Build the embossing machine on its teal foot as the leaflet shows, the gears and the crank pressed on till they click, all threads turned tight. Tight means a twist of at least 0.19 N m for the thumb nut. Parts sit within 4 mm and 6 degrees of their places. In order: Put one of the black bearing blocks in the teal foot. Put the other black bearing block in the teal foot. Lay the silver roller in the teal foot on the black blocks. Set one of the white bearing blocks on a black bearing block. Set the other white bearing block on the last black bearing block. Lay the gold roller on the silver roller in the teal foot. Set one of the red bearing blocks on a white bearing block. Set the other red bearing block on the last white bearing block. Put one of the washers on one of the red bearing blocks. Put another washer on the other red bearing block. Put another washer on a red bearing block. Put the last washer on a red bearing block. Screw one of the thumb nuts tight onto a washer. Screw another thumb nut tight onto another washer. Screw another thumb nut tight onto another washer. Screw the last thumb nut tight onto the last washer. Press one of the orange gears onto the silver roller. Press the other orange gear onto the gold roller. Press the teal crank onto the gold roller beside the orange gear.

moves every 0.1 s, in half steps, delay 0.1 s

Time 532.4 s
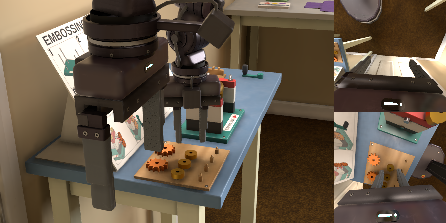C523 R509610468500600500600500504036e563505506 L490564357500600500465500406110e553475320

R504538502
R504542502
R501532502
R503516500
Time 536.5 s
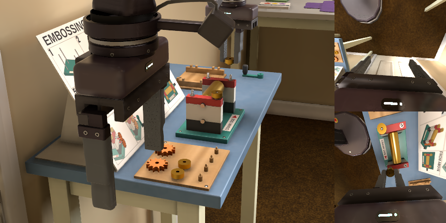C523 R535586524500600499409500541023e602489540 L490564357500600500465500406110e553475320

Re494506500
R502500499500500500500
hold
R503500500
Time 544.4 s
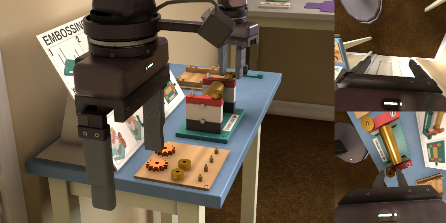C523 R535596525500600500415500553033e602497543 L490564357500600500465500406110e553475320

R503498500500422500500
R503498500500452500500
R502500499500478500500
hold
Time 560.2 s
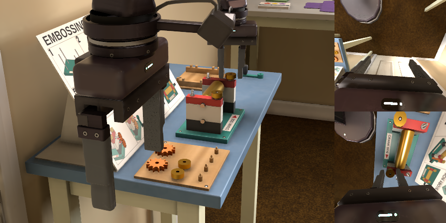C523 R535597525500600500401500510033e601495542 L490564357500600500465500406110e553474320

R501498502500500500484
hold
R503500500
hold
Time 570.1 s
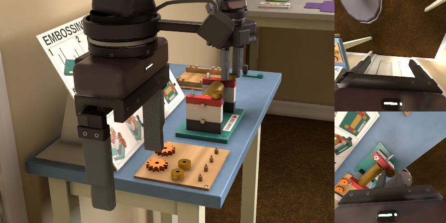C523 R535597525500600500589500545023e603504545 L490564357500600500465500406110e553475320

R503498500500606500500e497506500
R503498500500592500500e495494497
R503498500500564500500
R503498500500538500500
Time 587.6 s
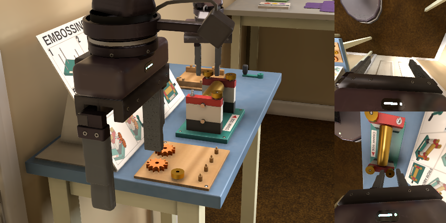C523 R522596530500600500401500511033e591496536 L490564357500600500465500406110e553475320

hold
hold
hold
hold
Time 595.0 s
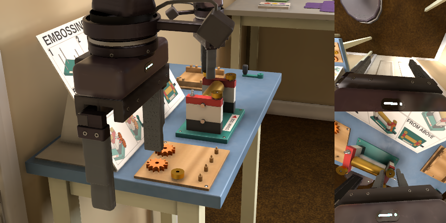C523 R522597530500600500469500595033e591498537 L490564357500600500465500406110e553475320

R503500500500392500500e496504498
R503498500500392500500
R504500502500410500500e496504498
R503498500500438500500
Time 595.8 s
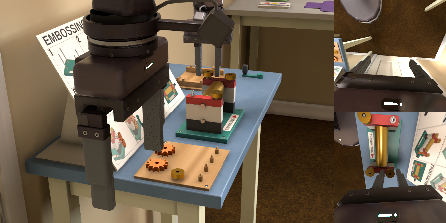C523 R522597530500600500402500521033e591498537 L490564357500600500465500406110e553474320

R503498500500500500484
hold
hold
R503500500
R503500500
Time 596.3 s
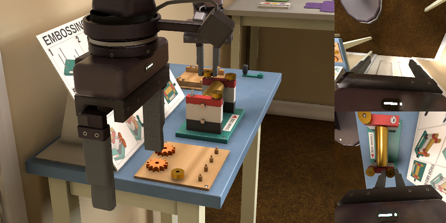C523 R522597530500600500402500521023e591498537 L490564357500600500465500406110e553474320

hold
R503500500500526500492
R503500500500570500500
R503500500500598500500
R503500500500606500500
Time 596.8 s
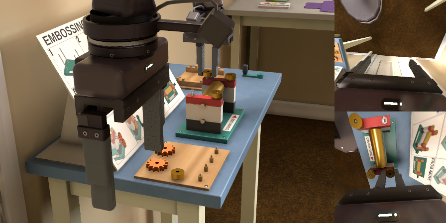C523 R522597530500600500410500545023e591500538 L490564357500600500465500406110e553474320

R503500500500608500500
R503500500500608500500
R503500500500608500500e496508498
R503500500500608500500e493500495
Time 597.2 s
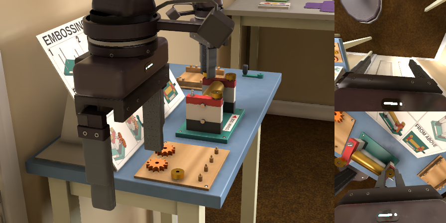C523 R522597530500600500471500596023e592505539 L490564357500600500465500406110e553474320

R503500500500606500500
R503500500500606500500e495502497
R503500500500608500500e493498495
R503500500500608500500e492494494
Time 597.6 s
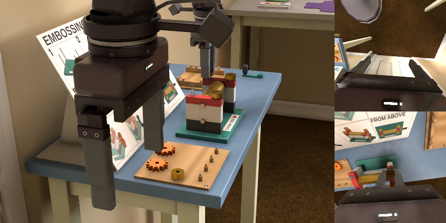C523 R522597530500600500551500586023e592505539 L490564357500600500465500406110e553475320

R503500500500608500500
R503500500500608500500e495502497
R503500500500608500500
R503500500500608500500e495502497
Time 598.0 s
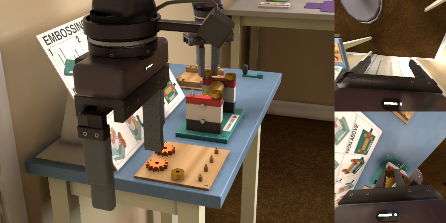C523 R522597530500600500598500521023e592504539 L490564357500600500465500406110e553475320

R503500500500608500500e493498495
R503500500500608500500
R503500500500608500500e493498495
R503500500500608500500
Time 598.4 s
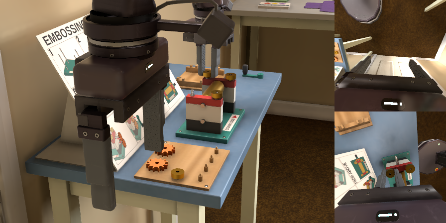C523 R522597530500600500582500442023e593505540 L490564357500600500465500406110e553475320

R503500500500606500500e495502497
R503500500500608500500e495502497
R503500500500608500500e493498495
R503500500500608500500e493498495
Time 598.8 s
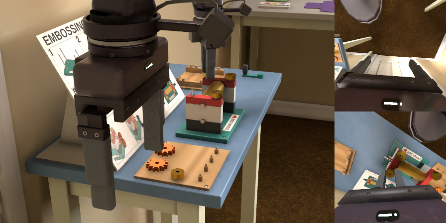C523 R522597530500600500513500401023e593505539 L490564357500600500465500406110e553475320

R503500500500608500500
R503500500500608500500
R503500500500590500500
R503500500500562500500
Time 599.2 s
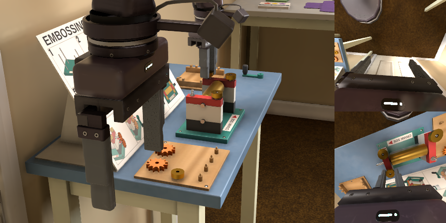C523 R522597530500600500436500423023e593507540 L490564357500600500465500406110e553475320

R503500500500536500500
hold
hold
hold
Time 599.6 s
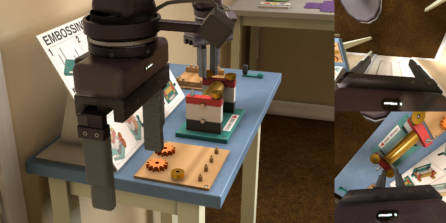C523 R522597530500600500416500446023e593508540 L490564357500600500465500406110e553475320

R503500500500500500510
hold
hold
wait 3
R503498500500474500500e492490494
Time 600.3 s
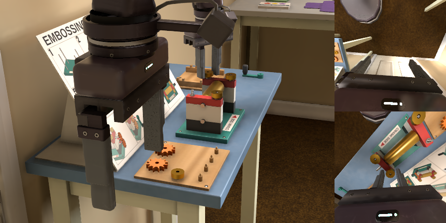C523 R522597530500600500415500447033e593508540 L490564357500600500465500406110e553475320

R502498499500432500500e487470488
R502498499500404500500
R503498500500394500500e491476489
R504498502500392500500
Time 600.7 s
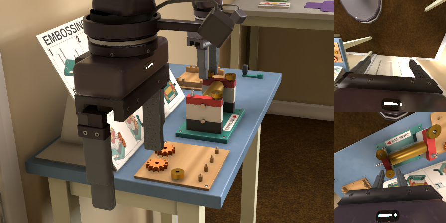C523 R522597530500600500447500415033e592504539 L490564357500600500465500406110e553475320

R501498502500392500500
R503498500500392500500
R503498500500392500500
R503500500500394500500
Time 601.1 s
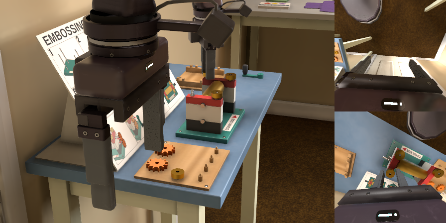C523 R522597530500600500526500404033e591500538 L490564357500600500465500406110e553475320

R503498500500394500500e492496494
R503498500500392500500
R503500500500392500500e497506500
R503498500500392500500
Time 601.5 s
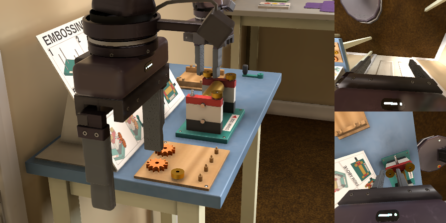C523 R522597530500600500589500454033e591498537 L490564357500600500465500406110e553475320

R503500500500392500500e496504498
R502498499500394500500
R503500500500394500500e495504497
R501498502500392500500
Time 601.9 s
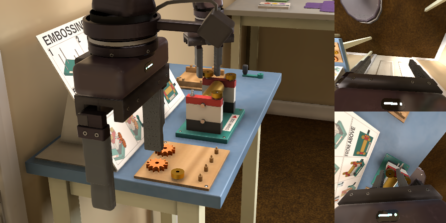C523 R522597530500600500594499533033e591498537 L490564357500600500465500406110e553475320

R503498500500392500500e497506500
R502498499498392501500
R504500502500394500500e497506500
R503498500500392500500
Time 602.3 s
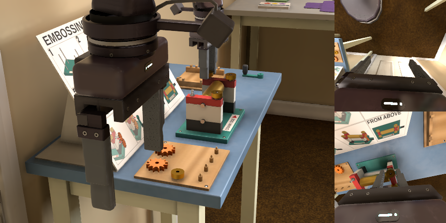C523 R522597530500600500539500592033e591498537 L490564357500600500465500406110e553475320

R503500500500392500500e495502497
R501498502500392500500e496506498
R503498500500392500500
R503500500500394500500e495502497
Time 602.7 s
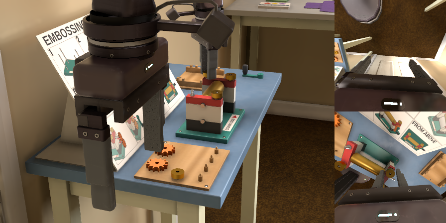C523 R522597530500600500459500591033e591498537 L490564357500600500465500406110e553475320

R502498499500394500500e493508498
R503500500500408500500
R503500500500438500500
R503498500500466500500
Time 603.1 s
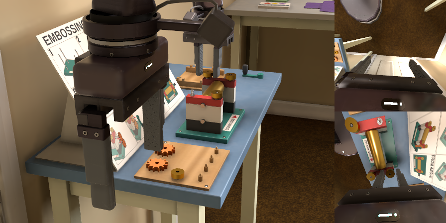C523 R522597530500600500407500537033e591498537 L490564357500600500465500406110e553475320

R503498500500486500500
hold
hold
R503498500498500501484
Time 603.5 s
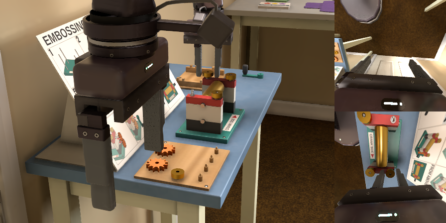C523 R522597530500600500402500521033e591497537 L490564357500600500465500406110e553475320

hold
hold
hold
hold
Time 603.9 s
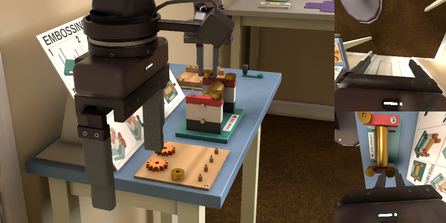C523 R522597530499600500402499521023e591497537 L490564357500600500465500406110e553475320

hold
R503500500500526500492
R503500500500570500500
R503500500500598500500
R503500500500606500500
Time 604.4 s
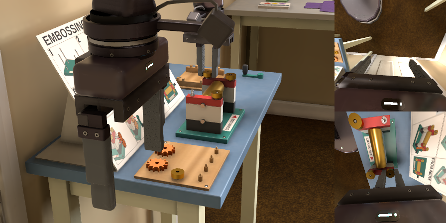C523 R522597530499600500411499545023e592499538 L490564357500600500465500406110e553475320

R503500500500608500500
R503500500499608498500
R503500500499606498500e493514498
R503500500500608500500
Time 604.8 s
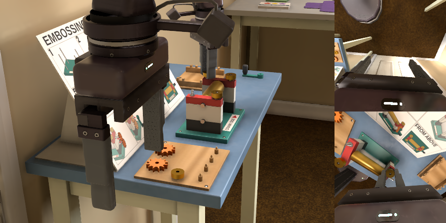C523 R522597530500600500472500596023e592504539 L490564357500600500465500406110e553475320

R503500500500608500500e495502497
R503500500500608500500
R503500500500608500500e493498495
R503500500500608500500
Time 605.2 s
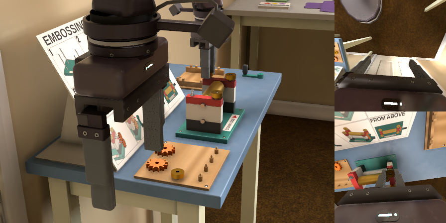C523 R522597530500600500551500586023e592505539 L490564357500600500465500406110e553475320

R503500500500606500500e495502497
R503500500500606500500e495502497
R503500500500608500500e493498495
R503500500500608500500e493498495
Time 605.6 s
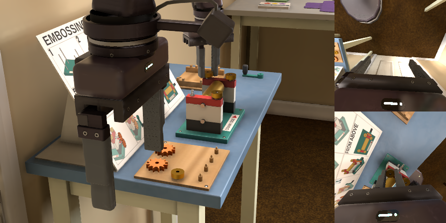C523 R522597530500600500598500521023e592505539 L490564357500600500465500406110e553475320

R503500500500608500500e495502497
R503500500500608500500e495502497
R503500500500608500500
R503500500500608500500e495502497
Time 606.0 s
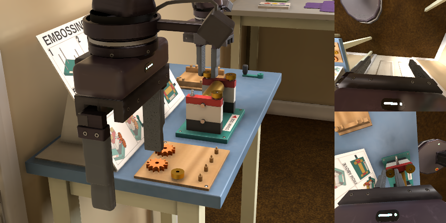C523 R522597530500600500581500442023e592505539 L490564357500600500465500406110e553475320

R503500500500608500500
R503500500500608500500e493498495
R503500500500608500500
R503500500500606500500e493498495
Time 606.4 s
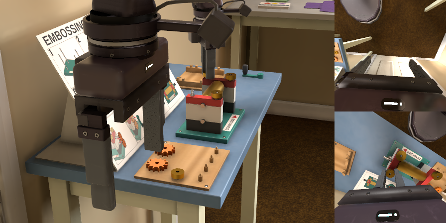C523 R522597530500600500512500401023e592505539 L490564357500600500465500406110e553475320

R503500500500608500500
R503500500500608500500e497510500
R503500500500592500500
R503500500500562500500
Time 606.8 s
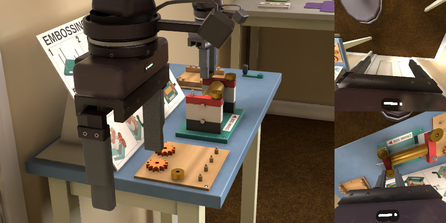C523 R522597530500600500436500423023e593506540 L490564357500600500465500406110e553475320

R503500500500534500500
R503500500500514500500
hold
hold
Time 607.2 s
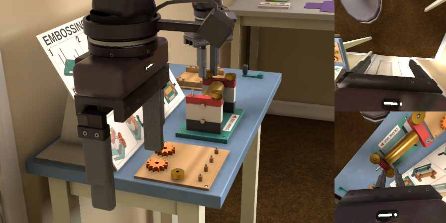C523 R522597530500600500415500447023e593507540 L490564357500600500465500406110e553475320

R503500500500500500510
hold
hold
hold
hold
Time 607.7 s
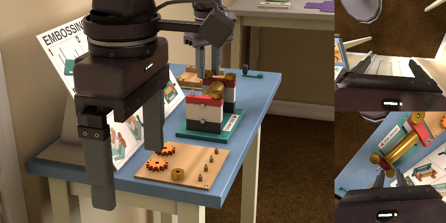C523 R522597530500600500415500447033e593507540 L490564357500600500465500406110e553475320

hold
R503498500500492500500
R503498500500454500500
R502498499500414500500e489482491
R502498499500396500500
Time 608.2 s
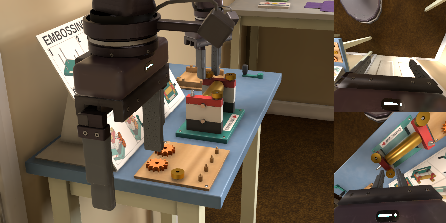C523 R522597530500600500424500435033e593507540 L490564357500600500465500406110e553475320

R503496500500392500500
R504498502500392500500e493482492
R503500500500394500500
R503500500498394501500
